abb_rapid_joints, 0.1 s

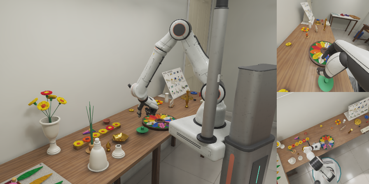R joints -39 25 127 137 -61 18, 515 136 116, 42 3 -91, 7 -100 -1, 27, tips 21 33 177, 22 101 178, 9 62 105, -14 57 94, -30 55 84. Torso joints 578. Base. Camera -628 860 681, 82 -49 -29, -51 -86 1
MoveAbsJ [-39.0,25.3,127.2,136.8,-61.0,18.4], vmax, fine, tool0;
g_MoveTo 27.0;
Set_thumb [21.4,32.7,176.8];
Set_index [21.7,100.6,178.4];
Set_middle [8.9,61.6,104.9];
Set_ring [-14.0,57.1,93.9];
Set_little [-30.4,55.5,84.4];
Set_torso [578.1];
Set_base [0.0,0.0,0.0];

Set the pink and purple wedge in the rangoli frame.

MoveAbsJ [-41.0,26.9,123.7,133.1,-58.5,13.0], vmax, fine, tool0;
g_MoveTo 27.3;
Set_thumb [21.3,32.0,176.8];
Set_index [21.5,100.3,178.4];
Set_middle [8.8,61.8,105.3];
Set_ring [-14.1,56.9,93.8];
Set_little [-29.5,55.5,84.8];
Set_base [0.0,-0.1,0.0];
